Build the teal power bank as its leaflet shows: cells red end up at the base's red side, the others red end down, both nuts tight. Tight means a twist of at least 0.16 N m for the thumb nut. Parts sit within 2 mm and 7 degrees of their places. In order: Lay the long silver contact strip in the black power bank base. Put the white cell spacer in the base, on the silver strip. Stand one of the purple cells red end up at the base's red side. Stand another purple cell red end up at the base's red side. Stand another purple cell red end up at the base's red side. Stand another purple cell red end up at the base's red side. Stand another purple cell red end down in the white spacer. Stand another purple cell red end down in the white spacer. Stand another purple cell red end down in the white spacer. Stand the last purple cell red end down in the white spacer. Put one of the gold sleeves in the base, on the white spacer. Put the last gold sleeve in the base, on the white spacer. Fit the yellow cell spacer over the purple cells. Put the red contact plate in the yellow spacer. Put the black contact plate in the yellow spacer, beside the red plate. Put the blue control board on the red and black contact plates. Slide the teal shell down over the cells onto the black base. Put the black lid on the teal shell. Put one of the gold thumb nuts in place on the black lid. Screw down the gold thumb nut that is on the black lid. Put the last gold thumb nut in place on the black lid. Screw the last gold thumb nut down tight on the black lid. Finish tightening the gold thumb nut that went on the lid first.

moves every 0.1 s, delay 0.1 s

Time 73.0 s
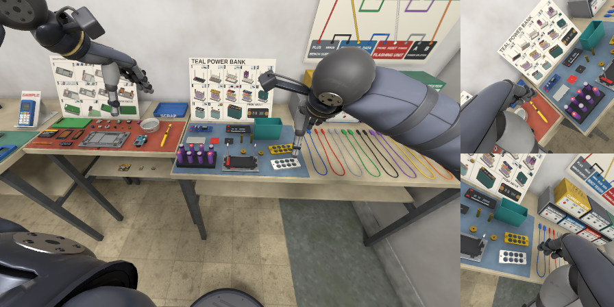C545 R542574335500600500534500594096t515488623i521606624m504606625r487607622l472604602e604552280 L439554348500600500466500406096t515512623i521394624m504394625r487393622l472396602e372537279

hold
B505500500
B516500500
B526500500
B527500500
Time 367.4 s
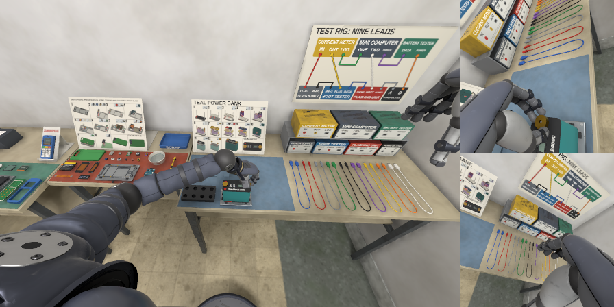C545 R578546305500600500534500594096t515488623i521606624m504606625r487607622l472604602e630532238 L518656356499600501407499463015t515468624i524437625m505439624r490459557l479459552e425606312

L500500499499547499500r500499499l500499499e509468528
L500500500499548500500
L501500500499551500500
L501499499499554499500t500489497i499507498m501504499r500498499
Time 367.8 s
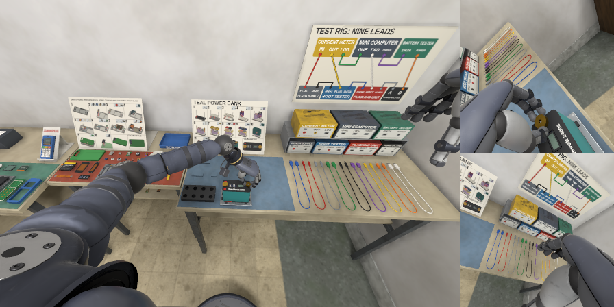C545 R578546305500600500534500594096t515488623i521606624m504606625r487607622l472604602e630532238 L518656356499600501403499523015t515467624i524437625m505438624r490458556l478458551e429598320

L501499499500555499500
L501500499500553500500
L500499499500545501500
L500499499500529501500t500492498i499504499m500503499
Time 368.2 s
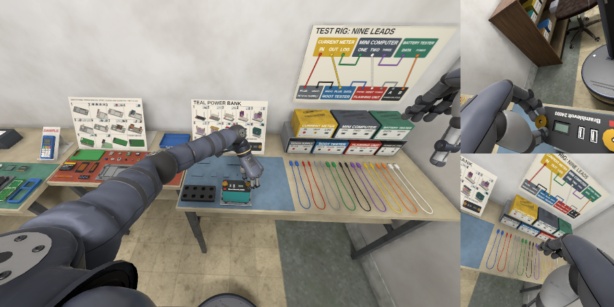C545 R578546305500600500534500594096t515488623i521606624m504606625r487607622l472604602e630532238 L518656356501600500446500584015t514468624i524437625m506438624r490457556l478458551e451593325

L499499499500506501500t500498500i500501500m500501500
L499499499500483500500t500501500i500499500m500499500e478504500
L499499499500465500500t500502500i500497500m500497500
L498499499500454500500i500496500m500497500
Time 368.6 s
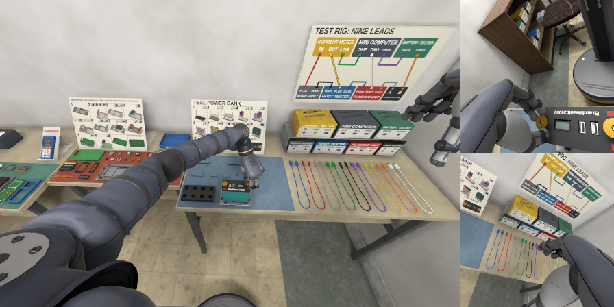C545 R578546305500600500534500594096t515488623i521606624m504606625r487607622l472604602e629532239 L518655356500600500445500584018t514470624i524437625m507437625r490457556l478458551e455591326

L499499500500450500500t501501500i500498500
L500499500500449500500i500501500e449509488
L501499500501451499500t500502500i500501500m500499500r500501501l500500501
L500500499501453499500t500502500i500499500r500502504l500502504e466509485
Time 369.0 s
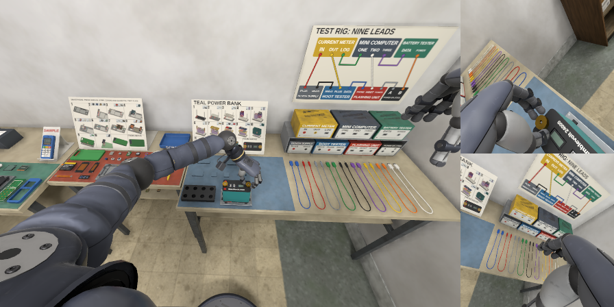C545 R578546305500600500534500594096t515488623i521606624m504606625r487607622l472604602e630532239 L518655356499600500404499527021t515471624i524435625m507435625r490457556l478458551e435596322

L501500498500453499500m500498500r500501503l500501503e479524476
L501500499500452499500r500502506l501502505e491536469
L500500500501452499500r500501504l500500503
L500499501501452500500t501501500r500500504l500500503e509529476
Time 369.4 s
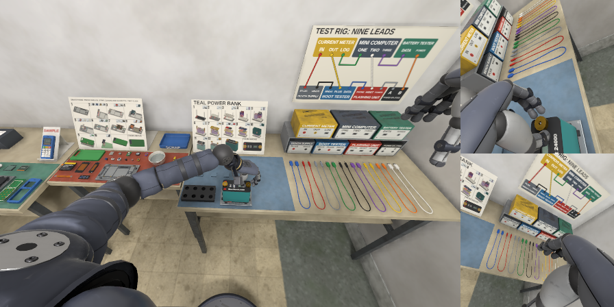C545 R578546305500600500534500594096t515488623i521606624m504606625r487607622l472604602e630532239 L518655355500600499409499459025t514473624i524433625m507433625r490459561l478460555e425605313

L500499501501451501500r500500503l500500502
L501500501501449501500
L500500501501449501500r500500502
L500501500501449501500t500498500m500502500r500501502l501501502
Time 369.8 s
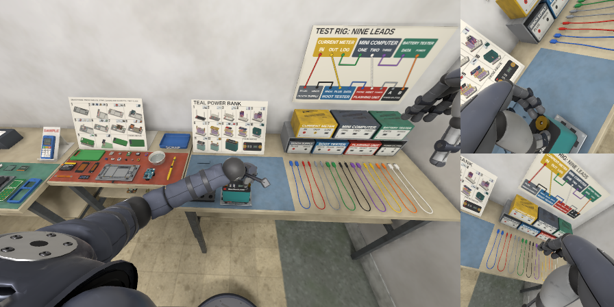C545 R578546305500600500534500594096t515488623i521606624m504606625r487607622l472604602e630532239 L518655356501600499459500409026t515474624i524433625m507433625r490459565l478460558e432617303

L500502500501449501500t500495500i500503500m500504500
L500501500500451501500e550507491
L500500499500466501500t500495500m500504500
L500499500501485501500t500501500i500503501
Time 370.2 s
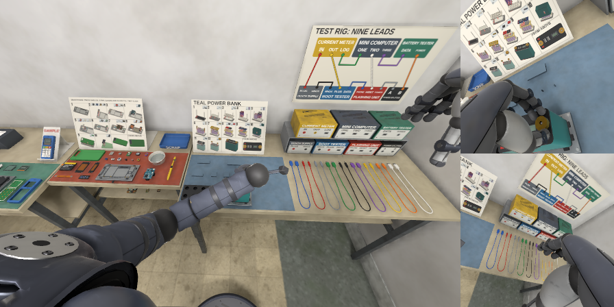C545 R578546305500600500534500594096t515488623i521606624m504606625r487607622l472604602e629532239 L518656356501600500531500405019t515470625i524436625m507437625r490460566l479461560e453624297

Lt500499500i500501501m500500501
L499500500500500501500t501495499i499500500m500501500r500499499l500500499
L500500500499502501500t501492498i499500499m500502499r500500497l500500498
L500500501500519501500l501500497
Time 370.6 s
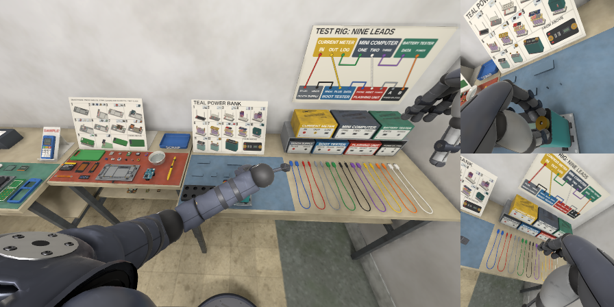C545 R578546305500600500534500594096t515488623i521606624m504606625r487607622l472604602e630532239 L518656356500600500534500406018t515470625i524437625m507438625r490460566l479461559e455623297

L500500501500541500500t501493498i500501499r500500497
L499500500500553500500t501493498i500503499r500500497l501500497e447489513
L499500500500556500500t500491498i500504499m500503499r500500497
L500500500499557499500t500490497r500500497l500500498
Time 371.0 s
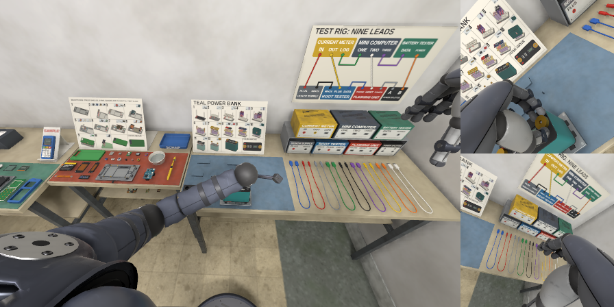C545 R578546305500600500534500594096t515488623i521606624m504606625r487607622l472604602e630532239 L518656356499600500476500403016t516468624i524436625m507438625r491460562l479461556e441621300

L501500500499557499500t499489497i499505499m499504498r500500497l500500498
L501500500500554499500t500488496i499506498m499505498l500499498
L500499500500550499500r500499497l500499498
L501499500499549499500t500487496i499506498e497470525
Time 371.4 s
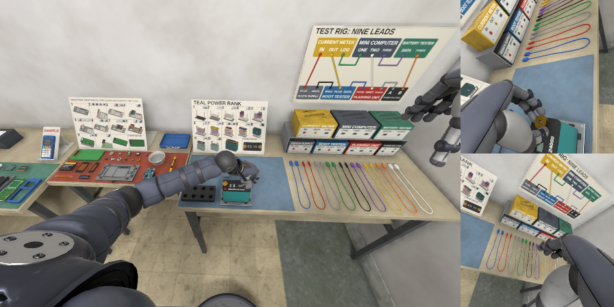C545 R578546305500600500534500594096t515488623i521606624m504606625r487607622l472604602e630532238 L518656356499600501414499450015t515467624i523437625m506439624r491460559l479461553e426611308

L501500500499549499500l500499499e507466529
L500500500499549499500r499499499l500499499
L500499500499551500500
L501499499499554500500
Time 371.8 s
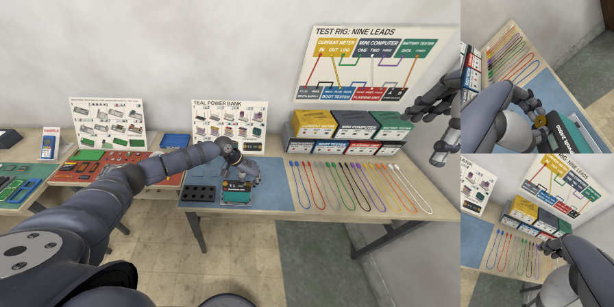C545 R578546305500600500534500594096t515488623i521606624m504606625r487607622l472604602e630532238 L518656356499600501402499519014t515467624i523436625m505439624r490459557l479459552e429599319

L501500499500555499500t499489497m501505498r500499499l500499499
L501499499500554499500
L500499499500547500500
L500499499500534501500t500491497i499505499m500504499r500499500
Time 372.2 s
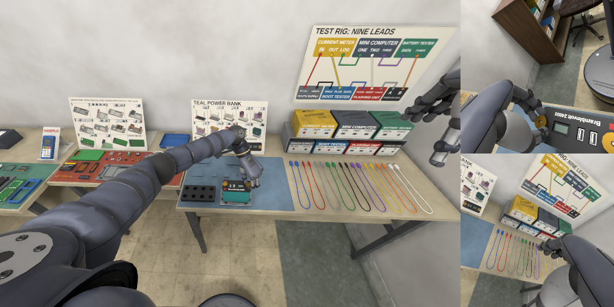C545 R578546305500600500534500594096t515488623i521606624m504606625r487607622l472604602e630532238 L518656356501600500450500587015t515467624i523437625m506439625r490458556l478458551e455592325

L500499499500510501500t500497499i500502500m500501500r499500500e513493503
L500499499500487501500t500501500i500499500m500499500r500501500
L499499499500468500500t500501500i500497500m500497500r500501500
L499499499500456500500t500502500i500496500m500497500
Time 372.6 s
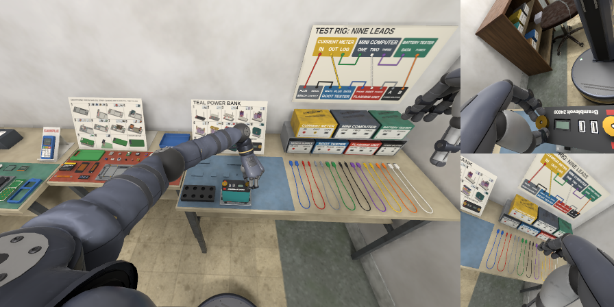C545 R578546305500600500534500594096t515488623i521606624m504606625r487607622l472604602e629532239 L518655356500600500448500585018t515470624i523436625m506438625r490458556l478458551e456591326

L498499500500450500500i500498500
L499499500500449500500i500501500e448509488
L500499499500450499500
L501500499501451499500t500502500m500499500r500500502l500501501e463509485
